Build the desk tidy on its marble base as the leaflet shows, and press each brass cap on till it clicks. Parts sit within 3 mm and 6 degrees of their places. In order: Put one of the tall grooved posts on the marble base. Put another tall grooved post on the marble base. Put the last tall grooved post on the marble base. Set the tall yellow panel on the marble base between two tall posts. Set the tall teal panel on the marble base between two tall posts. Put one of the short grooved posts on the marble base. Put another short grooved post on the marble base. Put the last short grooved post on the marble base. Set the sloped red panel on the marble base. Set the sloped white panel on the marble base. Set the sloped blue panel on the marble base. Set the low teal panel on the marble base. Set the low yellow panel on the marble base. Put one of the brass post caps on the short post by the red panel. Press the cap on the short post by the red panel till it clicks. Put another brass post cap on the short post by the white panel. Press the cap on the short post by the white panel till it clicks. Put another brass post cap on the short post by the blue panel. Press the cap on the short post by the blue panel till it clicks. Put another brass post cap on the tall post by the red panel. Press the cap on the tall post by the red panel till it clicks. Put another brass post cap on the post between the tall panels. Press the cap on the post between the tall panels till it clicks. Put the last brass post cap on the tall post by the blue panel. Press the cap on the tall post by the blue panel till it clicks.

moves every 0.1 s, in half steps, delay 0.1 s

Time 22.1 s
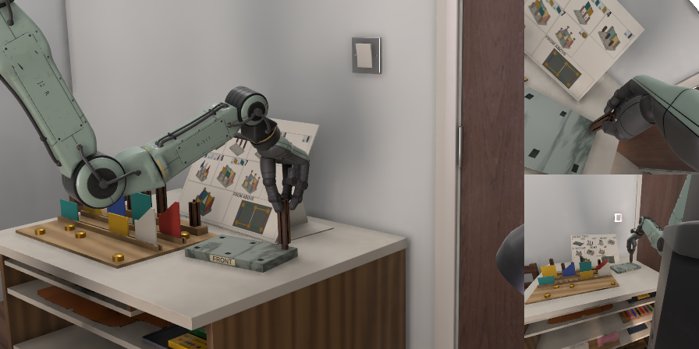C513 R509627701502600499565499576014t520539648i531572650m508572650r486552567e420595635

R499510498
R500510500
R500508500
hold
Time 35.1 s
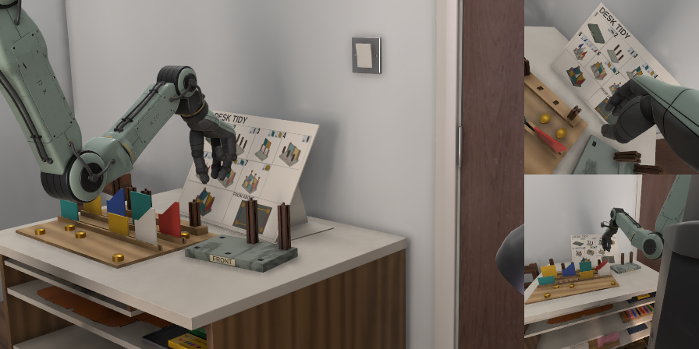C513 R465617740501600500559500581029t519532649i531580650m508581650r486549579e408596648

R424500576501504502500
R426498575502504501500
R429498572502504499500
R431498572500504500500
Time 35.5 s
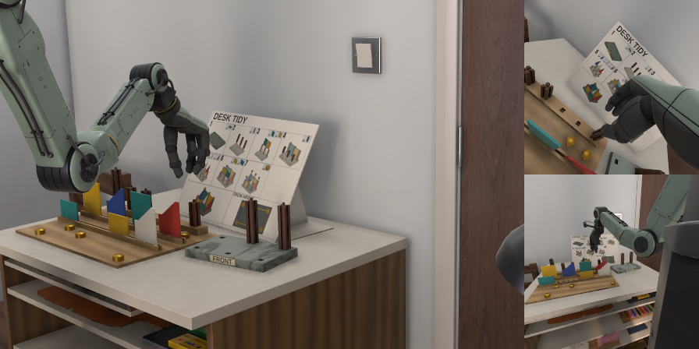C513 R449617757500600500561500579029t519532649i531580650m508581650r486549579e403593656

R427498573500504500500
R426498575502504499500
R424498578502504501500
R424496578501504502500
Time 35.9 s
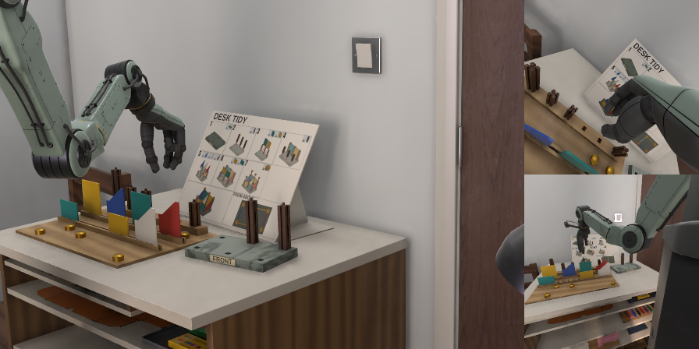C513 R432616773501600500564500577029t519532649i531581650m508581650r486549579e398589667

R426498575500504500500
R426498575502504499500
R424498576502504499500
R426498575502504499500
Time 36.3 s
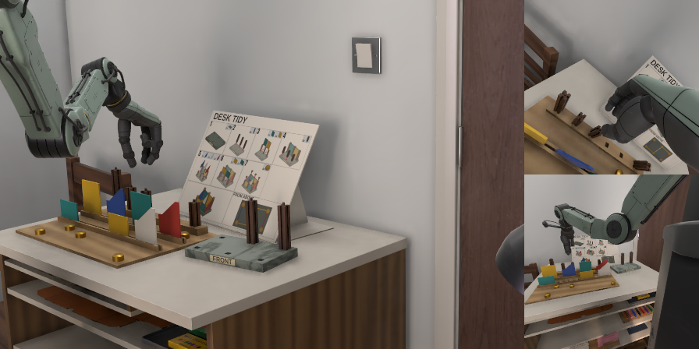C513 R416616790500600499567500575029t519532649i531581650m508581650r486549579e392580680

R429498572502504501500
R438500561501504502500
R453504547
R469508532
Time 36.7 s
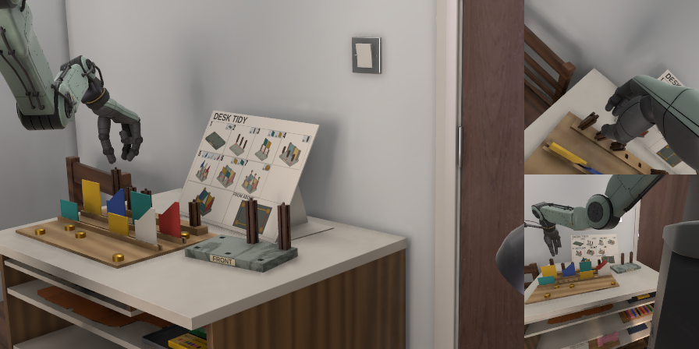C513 R401616805500600499569501572029t519532649i531581650m508581650r486549579e385568693

R486508516
R497506505
R500504500
hold
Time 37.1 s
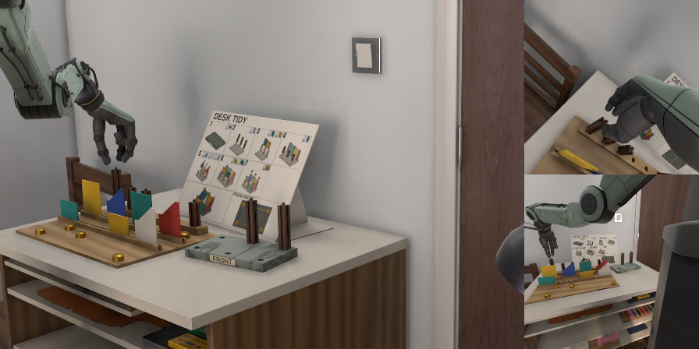C513 R398618808500600499569501573029t519532649i531581650m508581650r486549579e383562698

hold
hold
hold
R502504499502502499500
R502512499502504499500
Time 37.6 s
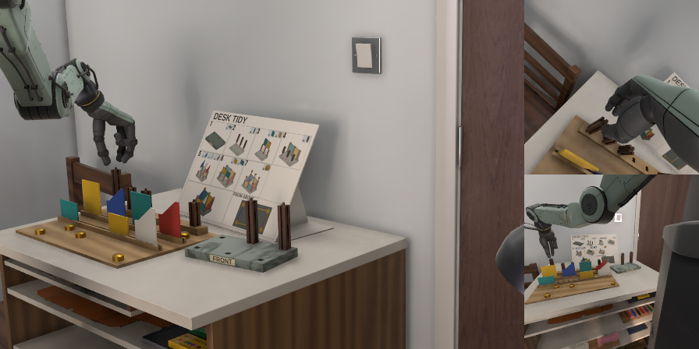C513 R398618808500600500569500572029t519532649i531581650m508581650r486549579e383563697

R499526498500504500500
R500534500500504500500
R502534499
R502528499t500503500i500498500m500497500
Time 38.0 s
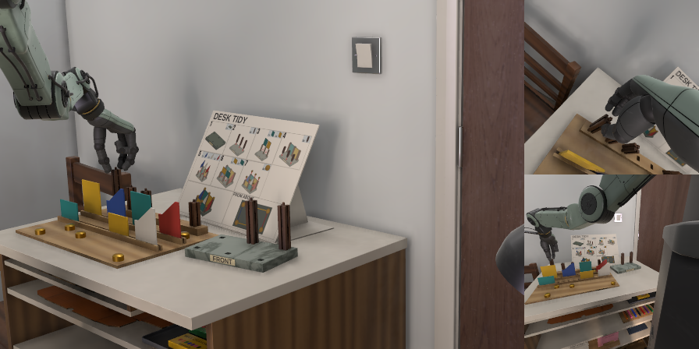C513 R398624808500600500571500570029t519532649i531581650m508581650r486549579e382562698

R499520498t500506500i500495500m500494500
R499510498i500495500
Rt500505500i500495500m500494500
Rt500505500i500495500m500494500
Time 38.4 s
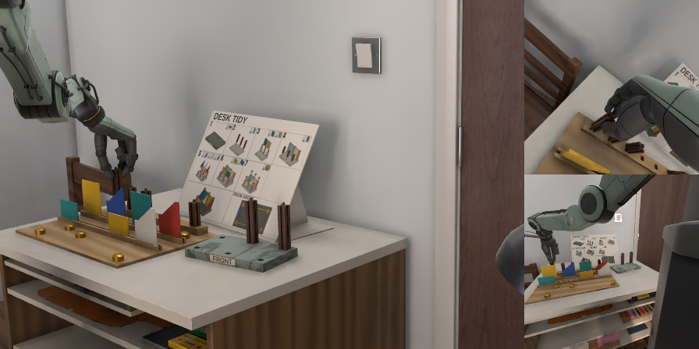C513 R398628808500600500571500570019t519537649i531576650m508575650r486549579e382562698

R500500500t500500499i500495500m500499500
Rt501504499i499498500m500497499
Rt501512496i499496498m499495497r500500498
Rt502519494i499494497m499492496r500500496
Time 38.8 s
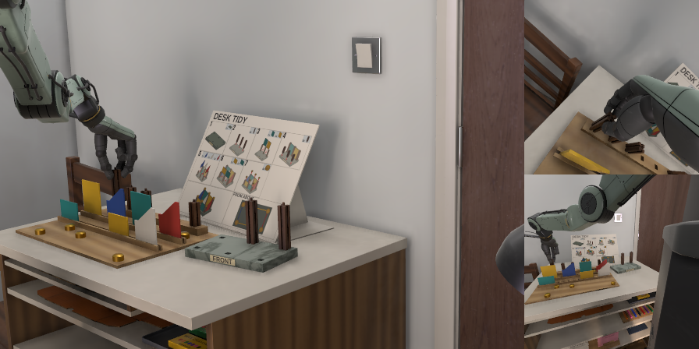C513 R398628808500600500571500570017t519537649i531573650m508573651r486549579e382562698

Rt502520494i499492497m499491496
Rt502518494r500500496
R500498500r500500497
R500488500t501517495r500500497
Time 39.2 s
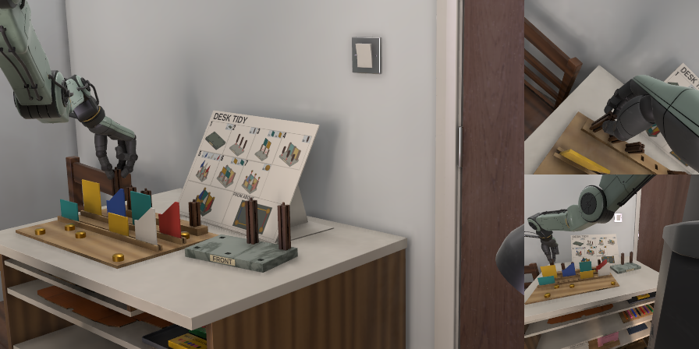C513 R398628808500600500571500570014t520540648i531573650m508573650r486549575e382562698

R500476500r500501497
R499454498
R499436498r500501497
R503424495
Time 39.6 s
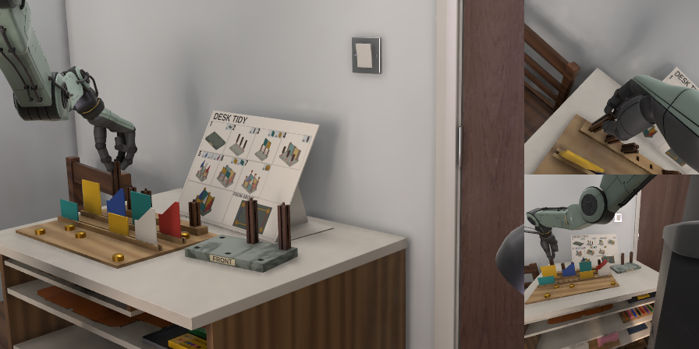C513 R398621808500600501571500570014t519540648i531573650m508573650r486550571e382563697

R507422488r500501497
R517432472498498501500
R529448454498496501500
R540466435
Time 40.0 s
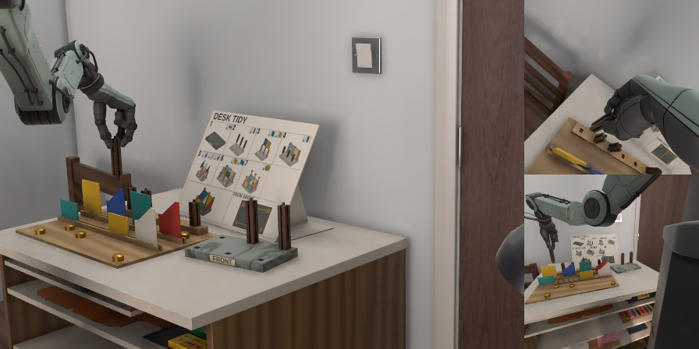C513 R401605804500600500570500571014t519540648i531573650m508573650r486551568e383565695

R545480423498496501500
R551490415498496499500
R555492409498496499500
R556492405498496501500
